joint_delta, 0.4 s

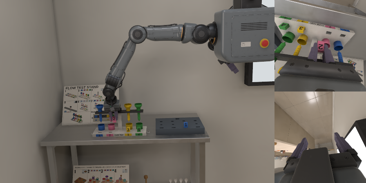R joints 127 -20 -108 117 -72 46 134, 214 -22 367, -11 -57 -81, 98 -18 0, 94. L joints -3 98 -89 73 27 25 97, 143 757 118, 37 -4 -93, 9 100 -1, 21. Torso joints 618. Camera -1440 618 606, 98 -1 -20, -2 -100 -5

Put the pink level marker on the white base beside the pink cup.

R500499500499500500500500 L504371506305503557525494
